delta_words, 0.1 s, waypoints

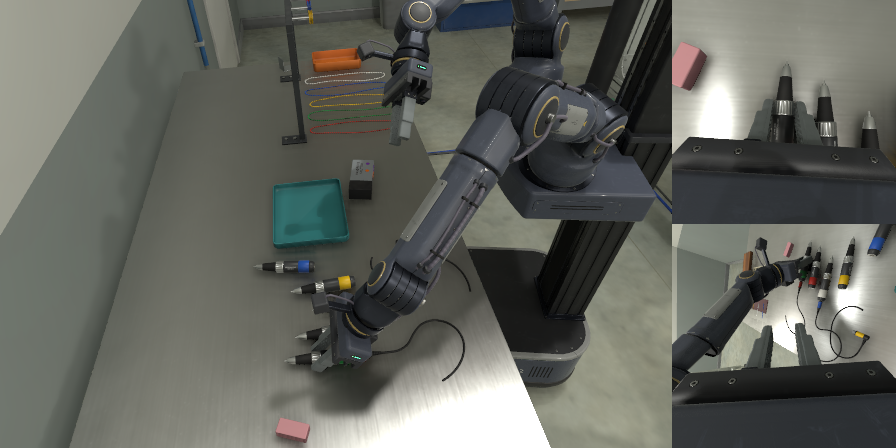R 91 463 698, -18 56 -81, -34 74 59, 26. L -66 724 414, -58 82 -3, -6 0 100, 25. Camera 1592, -4 70 72, 100 5 0

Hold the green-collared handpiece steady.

R left 1 near 1 tipleft 1 L right 2 up 8 tipaway 0 close 25
